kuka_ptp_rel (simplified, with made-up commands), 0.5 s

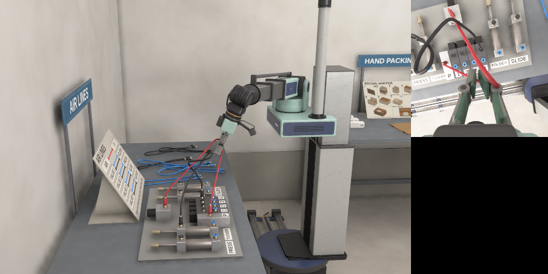R joints -62 96 152 153 -21 -89 71, 497 658 1078, 37 -6 -93, -18 -98 0, 11. Torso joints 717. Base. Camera 632 2211 1591, -5 -96 -28, -100 6 -1

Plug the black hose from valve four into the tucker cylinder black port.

PTP_REL {A1 -0.16, A2 0.99, A3 -0.7, A4 -0.7, A5 0.67, A6 -1.28, A7 -0.03}
GRIP(12.0)
